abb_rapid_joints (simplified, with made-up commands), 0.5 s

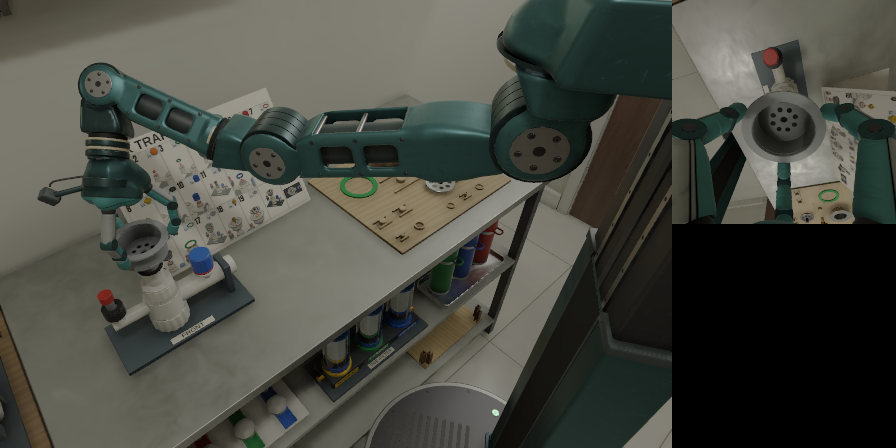R joints -1 71 39 44 -112 97, 657 81 239, -1 1 -100, 19 -98 -1, 94, tips 0 -57 153, 48 28 152, -47 27 152. Torso joints 654. Base. Camera 171 529 783, 21 -70 -68, -96 -27 -2
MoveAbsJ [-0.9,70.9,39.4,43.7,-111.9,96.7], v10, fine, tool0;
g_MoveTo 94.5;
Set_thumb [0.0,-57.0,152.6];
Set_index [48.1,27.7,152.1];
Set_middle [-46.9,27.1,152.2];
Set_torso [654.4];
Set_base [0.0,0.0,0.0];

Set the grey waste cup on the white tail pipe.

MoveAbsJ [-0.7,70.7,38.1,43.8,-110.9,95.8], v20, fine, tool0;
g_MoveTo 79.6;
Set_thumb [0.0,-52.5,152.5];
Set_index [39.7,23.1,151.6];
Set_middle [-39.4,22.4,151.6];
